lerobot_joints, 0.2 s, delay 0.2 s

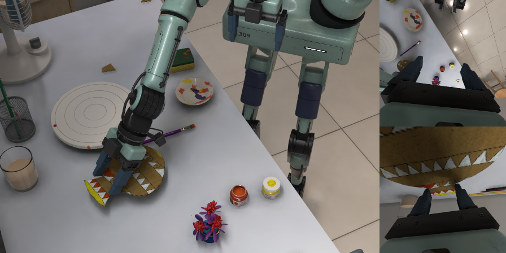R joints -5 65 -20 54 -42 28 60, 668 -275 814, 53 -31 -79, 51 86 0, 59. L joints -37 25 -1 86 -19 77 41, 363 -12 1076, 0 0 -100, 0 100 0, 94. Torso joints 328. Camera 1338 224 1910, -61 -26 -75, -35 94 -3
{"right_j1.pos": -5.3, "right_j2.pos": 65.0, "right_j3.pos": -19.5, "right_j4.pos": 53.9, "right_j5.pos": -42.3, "right_j6.pos": 27.6, "right_j7.pos": 59.7, "right_grip.pos": 63, "left_j1.pos": -37.2, "left_j2.pos": 25.0, "left_j3.pos": -1.3, "left_j4.pos": 86.3, "left_j5.pos": -19.3, "left_j6.pos": 77.2, "left_j7.pos": 40.8, "left_grip.pos": 100, "t1.pos": 327.8}

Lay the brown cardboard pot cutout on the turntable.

{"right_j1.pos": -7.8, "right_j2.pos": 59.4, "right_j3.pos": -25.3, "right_j4.pos": 64.3, "right_j5.pos": -43.1, "right_j6.pos": 24.7, "right_j7.pos": 66.6, "right_grip.pos": 60, "left_j1.pos": -37.2, "left_j2.pos": 24.9, "left_j3.pos": -1.3, "left_j4.pos": 86.3, "left_j5.pos": -19.3, "left_j6.pos": 77.1, "left_j7.pos": 40.8, "left_grip.pos": 100, "t1.pos": 327.8}
